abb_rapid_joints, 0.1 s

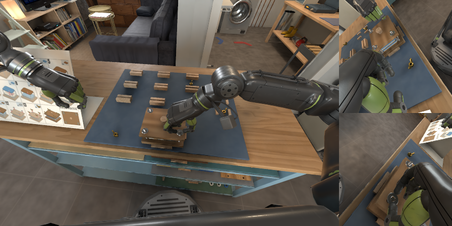R joints 82 48 -81 127 97 -58 -12, 329 -50 85, -3 2 -100, 3 100 2, 11, tips 17 25 107, 19 58 108, 6 44 67, -10 42 60, -21 40 54. L joints 89 67 -76 95 126 -90 -69, 409 291 146, -1 0 -100, 18 98 0, 17, tips 17 -24 107, 17 -69 108, 7 -43 74, -10 -40 66, -21 -40 59. Torso joints 318. Base. Head -4 51. Camera 98 -4 481, 63 -4 -78, -7 -100 0
T_ROB_R: MoveAbsJ [82.4,47.9,-80.9,126.5,97.0,-58.5,-12.0], vmax, fine, tool0;
T_ROB_R: g_MoveTo 10.9;
T_ROB_R: Set_thumb [17.0,24.8,106.6];
T_ROB_R: Set_index [18.6,57.9,108.1];
T_ROB_R: Set_middle [6.4,43.5,67.4];
T_ROB_R: Set_ring [-9.9,41.9,59.7];
T_ROB_R: Set_little [-21.1,40.2,54.2];
T_ROB_L: MoveAbsJ [88.8,67.5,-76.3,94.9,126.0,-90.3,-68.9], vmax, fine, tool0;
T_ROB_L: g_MoveTo 17.0;
T_ROB_L: Set_thumb [16.7,-24.4,106.7];
T_ROB_L: Set_index [17.0,-69.5,108.0];
T_ROB_L: Set_middle [6.6,-43.4,73.8];
T_ROB_L: Set_ring [-9.5,-40.4,66.3];
T_ROB_L: Set_little [-21.4,-39.5,59.1];
Set_torso [317.8];
Set_base [0.0,0.0,0.0];
Set_head [-3.9,51.0];

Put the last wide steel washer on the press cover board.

T_ROB_R: MoveAbsJ [82.2,48.0,-80.9,126.4,96.9,-58.4,-12.3], vmax, fine, tool0;
T_ROB_R: g_MoveTo 8.7;
T_ROB_R: Set_thumb [16.5,25.9,105.7];
T_ROB_R: Set_index [19.1,54.7,106.5];
T_ROB_R: Set_middle [6.4,43.5,67.6];
T_ROB_R: Set_ring [-10.0,42.0,59.5];
T_ROB_R: Set_little [-20.6,40.2,54.5];
T_ROB_L: g_MoveTo 17.3;
T_ROB_L: Set_thumb [16.7,-24.3,106.8];
T_ROB_L: Set_ring [-9.5,-40.4,66.5];
T_ROB_L: Set_little [-20.8,-39.5,58.4];
